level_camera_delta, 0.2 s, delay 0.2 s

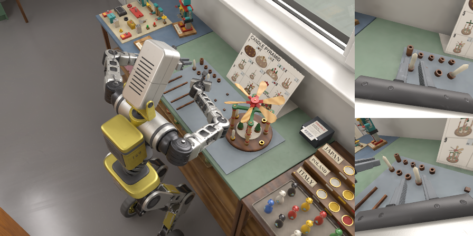R 103 1414 1405, 28 43 86, 95 0 -31, 34. L 13 1417 1564, 77 43 47, 52 0 -86, 23. Base. Camera 1508, -3 78 62, 100 4 0

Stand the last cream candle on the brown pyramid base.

R511504512501502500500 L500500500 B500500500
